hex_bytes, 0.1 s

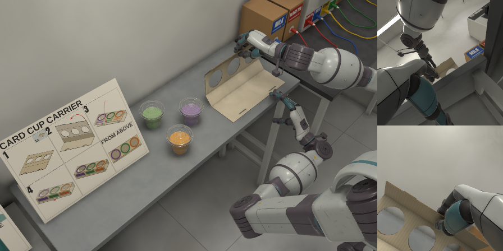R 205 962 1209, -49 74 45, -54 -67 51, 0, tips 21 47 153, 30 66 154, 6 65 154. L 366 1174 1104, -68 23 70, 15 97 -18, 119, tips 22 14 152, 30 -130 153, 6 -131 154. Base. Camera 1982, 0 76 65, 100 0 0

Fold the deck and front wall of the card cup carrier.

800800800800800800FF17FA7EA8078018178058008008007FE7FB834800800800000800800800800800800800800800800800800
